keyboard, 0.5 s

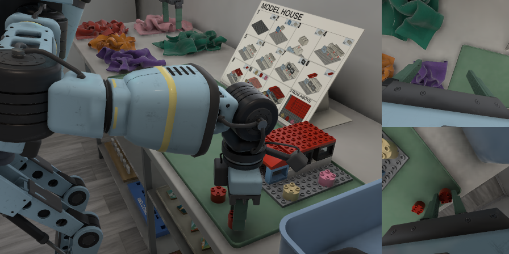R 83 451 475, 0 100 0, -1 0 -100, 30. L -71 328 1384, 0 100 0, 44 0 -90, 110. Base. Camera 490, 0 50 87, 100 0 0

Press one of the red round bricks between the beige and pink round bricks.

R> d74 r32 w48 q12 x30
